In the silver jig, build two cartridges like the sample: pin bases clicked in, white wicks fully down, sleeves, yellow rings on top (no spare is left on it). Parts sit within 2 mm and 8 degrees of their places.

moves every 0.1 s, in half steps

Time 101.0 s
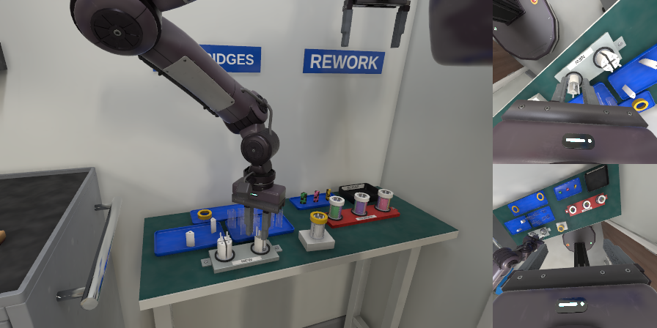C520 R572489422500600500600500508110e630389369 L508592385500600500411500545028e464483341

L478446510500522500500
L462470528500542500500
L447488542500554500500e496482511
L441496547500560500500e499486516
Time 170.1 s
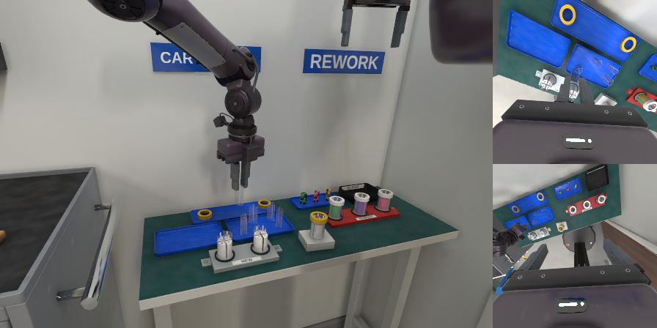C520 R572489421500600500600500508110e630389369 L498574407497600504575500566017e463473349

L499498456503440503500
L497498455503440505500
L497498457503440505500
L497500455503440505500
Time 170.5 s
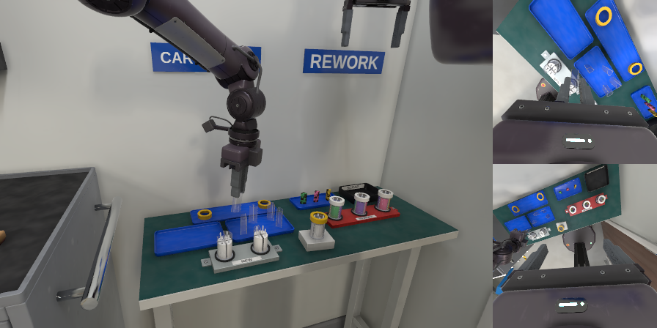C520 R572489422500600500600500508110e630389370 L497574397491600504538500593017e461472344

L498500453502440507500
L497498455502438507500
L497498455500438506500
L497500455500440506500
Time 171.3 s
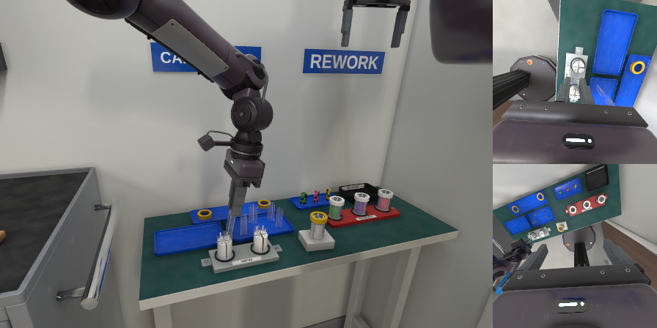C520 R572489422500600500600500508110e630389370 L495578382484599495466499594017e460473340

hold
L503500499500500500500
hold
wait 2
L503502499
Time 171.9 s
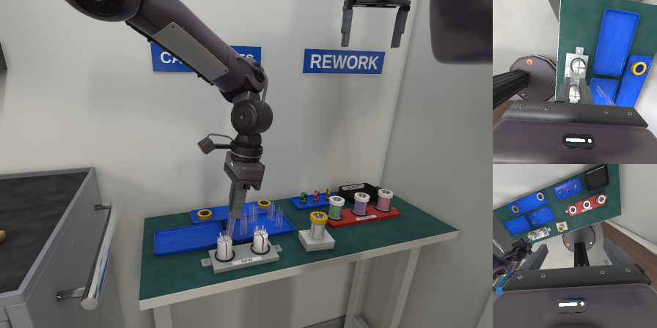C520 R572489421500600500600500508110e630389370 L495579382484599495466499594017e460474340

L503506499500498500500
L503508497500496500500
L503510499500496500500e503504509
L503510499e503500511
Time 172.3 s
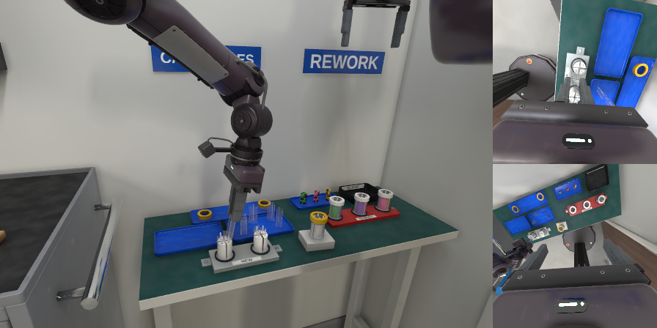C520 R572489421500600500600500508110e630389370 L495581382484599494464499593017e461475341

L502508501e502502507
L500506500
L500508500
L500508500
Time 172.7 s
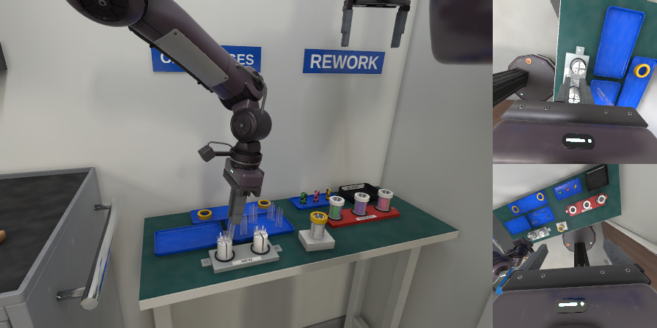C520 R572489422500600500600500508110e630389370 L495583382484599494464499593017e461475342

L502506501
L503504499
hold
L501500496
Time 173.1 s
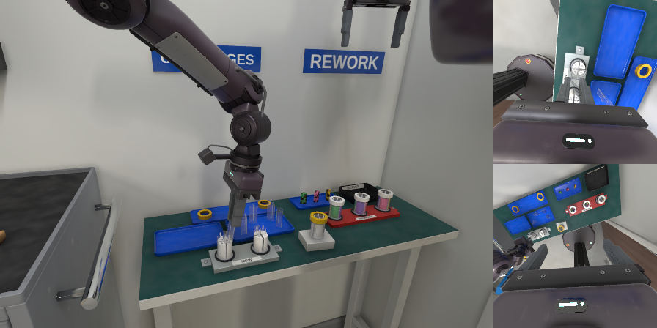C520 R572489422500600500600500508110e630389370 L495584382484599494464499593017e461476342

L500500494
L498500493
hold
L501502496501500498500
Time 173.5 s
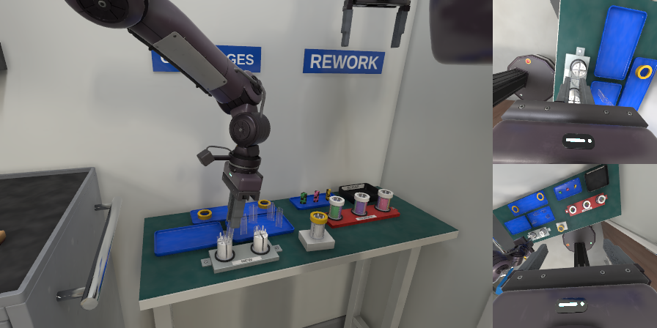C520 R572489421500600500600500508110e630389370 L494585382484599495464499593017e461476341

L499504497502500492500
L499504497503500490500
L499504497503500490500
L499502497505500491500
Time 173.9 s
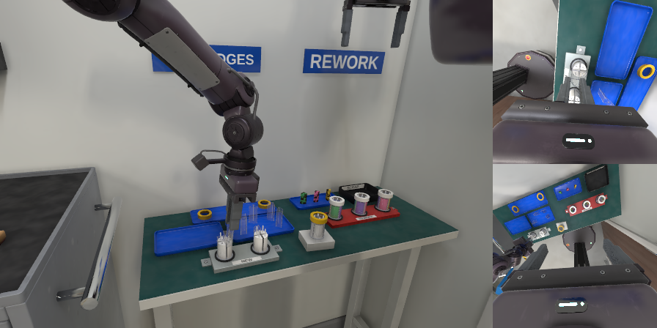C520 R572489421500600500600500508110e630389370 L494586382490599496464500593017e460474338

L498502499504500493500
L501504498502500492500
L501504498502500492500
L499504497502500492500
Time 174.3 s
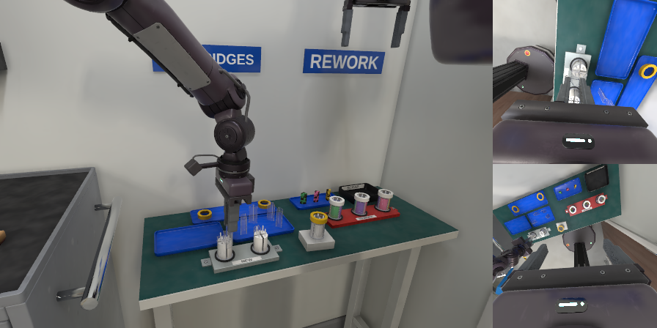C520 R572489421500600500600500508110e630389370 L493587382496600499464500593017e459472336

L499504497502500492500
L501504496
L501506496502500501500
L503508497503500503500
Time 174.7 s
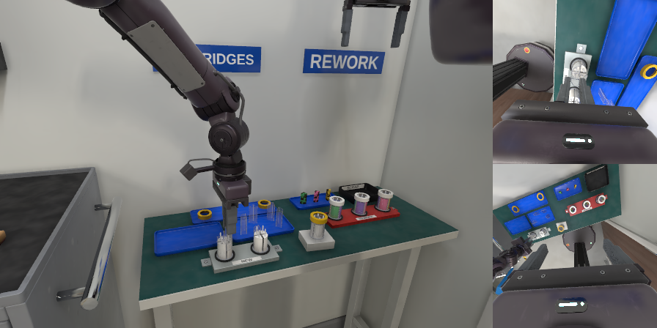C520 R572489421500600500600500508110e630389370 L493589381500600500464500593017e459471334

L503510499503500505500
L503510499
L503508499
L503504499
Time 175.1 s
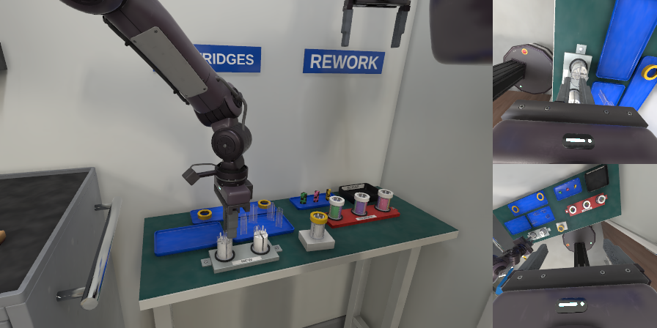C520 R572489422500600500600500508110e630389370 L493591381498600501464498593017e459473335

hold
hold
hold
L501498498502500501515
hold
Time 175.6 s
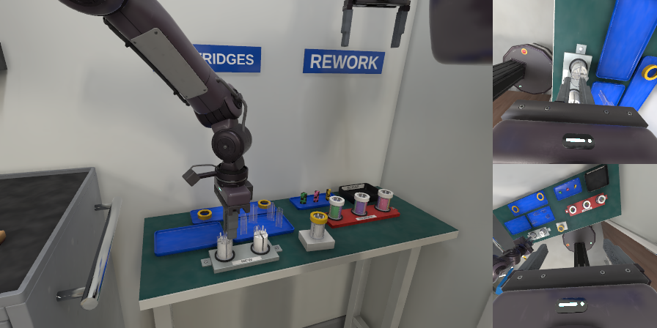C520 R572489421500600500600500508110e630389370 L493591381497600502464498593017e459473335

hold
hold
hold
hold
hold
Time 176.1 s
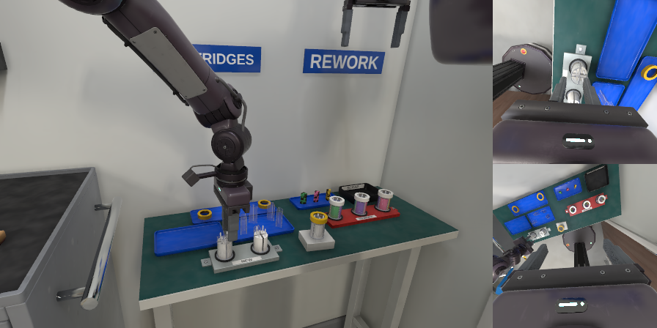C520 R572489421500600500600500508110e630389370 L493591381497600502464497593032e459473335

hold
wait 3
L510482501500502500500
L517466507500510500500
L517472533500532500500
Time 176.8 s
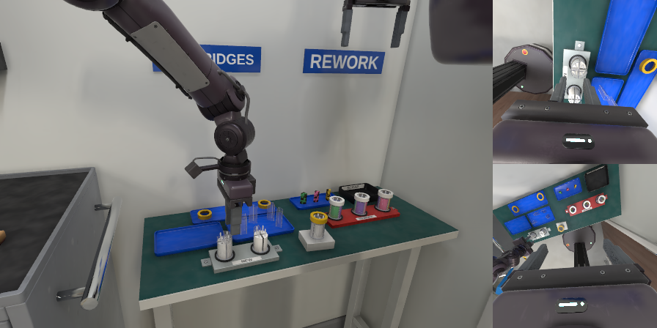C520 R572489421500600500600500508110e630389370 L495587383498600502470497595032e459472335

L516488557498554499500
L515496572498564499500
L514498576498566499500
L515500574498564499500
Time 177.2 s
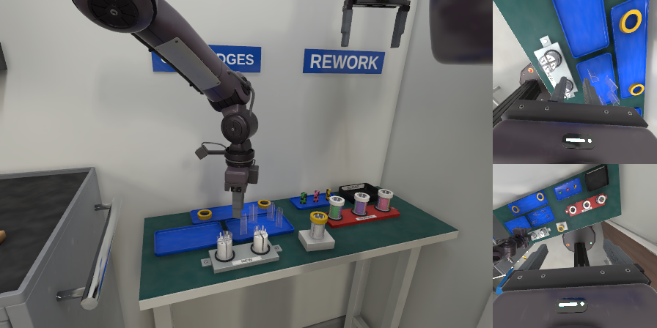C520 R572489422500600500600500508110e630389370 L497587399499600501518499598032e462477344

L515504567498562499500
L512516550498548499500e528516553
L509528532500530500500
L503528518500516500500
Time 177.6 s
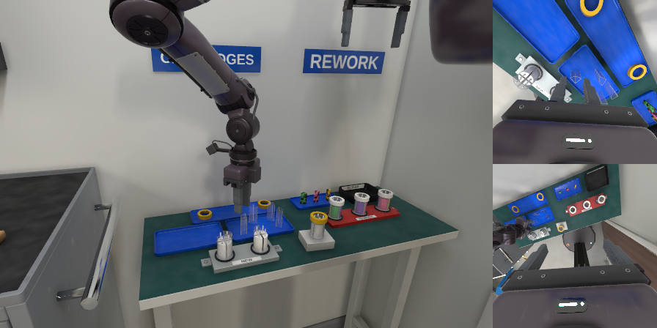C520 R572489422500600500600500508110e630389369 L499591410500600500548500588032e468480355

L501522504
L501512498
hold
hold
hold
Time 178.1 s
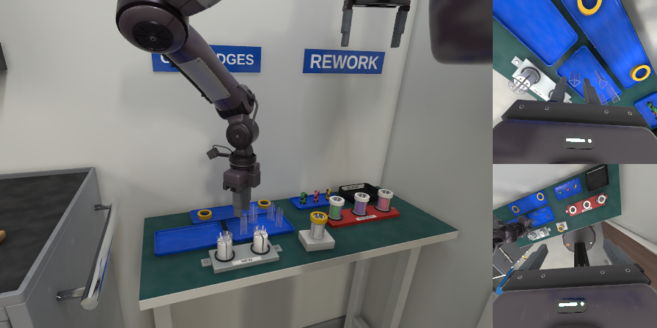C520 R572489421500600500600500508110e630389369 L499594410500600500549500587032e469482356

hold
L503506499
L501512498
L501512498
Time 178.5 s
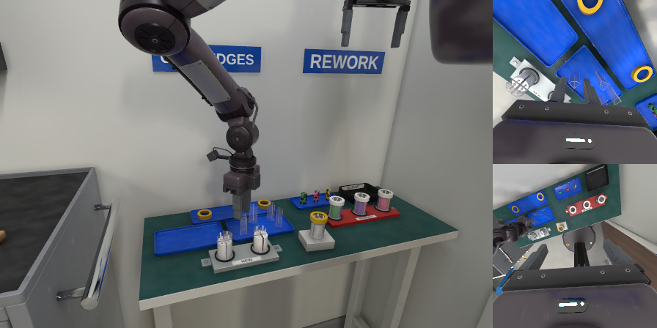C520 R572489422500600500600500508110e630389370 L499596410500600500549500587032e470483357

L501508498
hold
hold
L503498499502500501497
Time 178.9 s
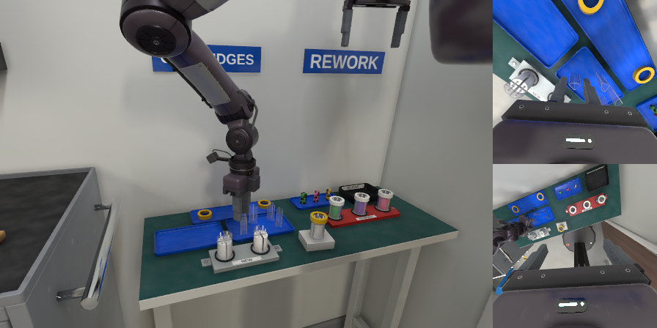C520 R572489421500600500600500508110e630389370 L499597410500600500549500587032e470484357

L503498499
L503498497500500500500
hold
L503498499500500500497
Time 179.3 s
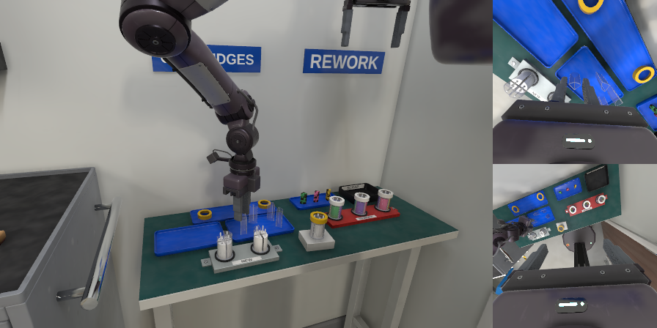C520 R572489421500600500600500508110e630389370 L499597410500600500549500587026e470483357

hold
L501498498500500500497
hold
hold
L503496499
